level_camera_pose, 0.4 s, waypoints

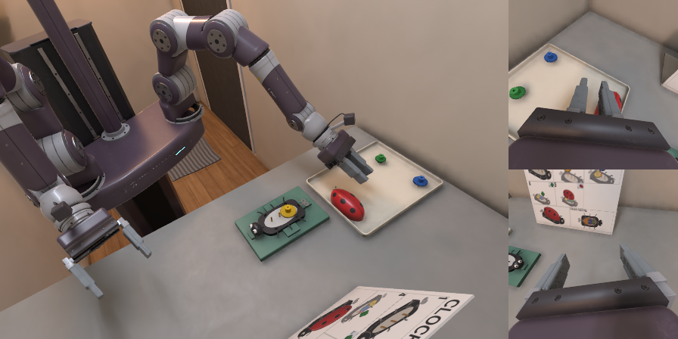R -315 488 261, 66 49 -56, -61 -9 -79, 94. L 216 566 530, 66 56 -50, -60 0 -80, 24. Base. Camera 663, -9 69 72, 99 13 0
R421622315566549444439491421094 L554642383566556450440500420024 B500500500

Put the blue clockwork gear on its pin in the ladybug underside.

L578642387579554471466499406027
